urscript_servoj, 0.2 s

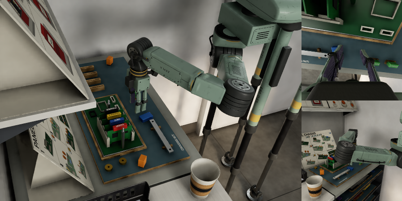R joints -64 100 80 127 76 92 107, 599 -6 60, 0 0 -100, 15 -99 0, 48. Torso joints 557. Base. Camera 1024 915 932, -36 -68 -64, -91 41 8
servoj([-1.1204, 1.7453, 1.3917, 2.2177, 1.3217, 1.6048, 1.8741])
rq_move(154)
set_torso([0.557])
set_base([0.000, 0.000, 0.0000])

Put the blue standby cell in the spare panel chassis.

servoj([-1.1544, 1.7418, 1.3803, 2.2310, 1.3166, 1.6126, 1.9013])
set_base([0.000, 0.000, 0.0001])
